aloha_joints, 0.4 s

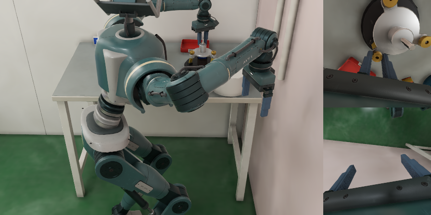R joints 3 118 16 113 123 -95 28, 330 -374 316, 0 0 -100, 0 100 0, 110. L joints 92 64 -92 79 91 -90 112, 496 448 126, -1 1 -100, -99 -14 1, 23. Torso joints 299. Base. Camera -214 -1224 977, 23 79 -57, 96 -29 -2
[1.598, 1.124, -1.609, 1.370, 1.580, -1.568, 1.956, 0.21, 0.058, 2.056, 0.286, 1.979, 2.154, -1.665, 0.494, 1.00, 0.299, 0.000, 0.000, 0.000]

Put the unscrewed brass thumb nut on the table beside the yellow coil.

[1.616, 1.121, -1.624, 1.368, 1.587, -1.571, 2.647, 0.13, 0.057, 2.057, 0.286, 1.978, 2.154, -1.665, 0.493, 1.00, 0.298, 0.000, 0.000, 0.000]
